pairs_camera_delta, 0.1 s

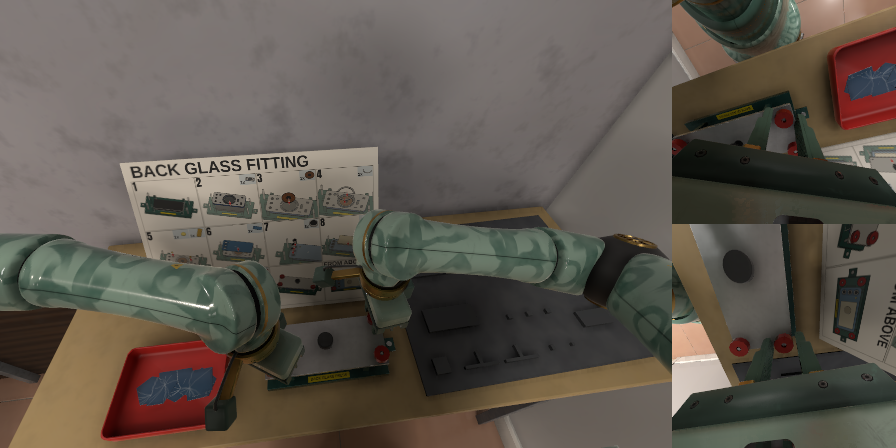R 67 161 502, 0 67 75, -23 -73 65, 31. L -101 220 446, 1 67 74, -92 -30 27, 31. Base. Head -7 49. Camera 547, 0 -66 -75

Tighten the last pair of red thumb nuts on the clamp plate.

R: position x=+0 y=+0 z=+0 rotation rx=-0.1 ry=-7.1 rz=-8.1 grip=-31 | L: position x=+0 y=+0 z=+0 rotation rx=+0.0 ry=-7.0 rz=-7.9 grip=-30 | base forward=+0 left=+0 turn_left=+0.0
